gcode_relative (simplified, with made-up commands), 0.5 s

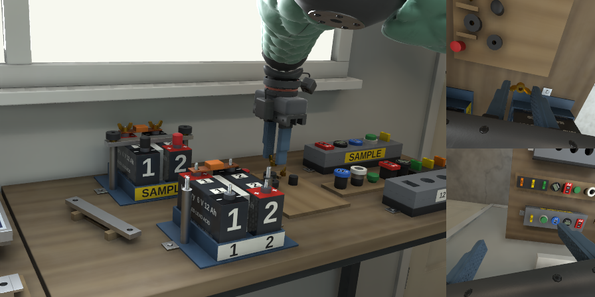R 660 -302 344, 0 0 -100, 0 100 0, 110. L 756 226 108, 0 0 -100, -93 36 0, 32. Base. Camera 250 1044 400, 59 -76 -29, -78 -63 6

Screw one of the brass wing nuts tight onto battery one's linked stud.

T1 G91 G1 X0.4 Y1.0 Z0.0
T2 G91 G1 X26.4 Y113.7 Z36.2 A0.1 B0.1 C-41.4 S0.0
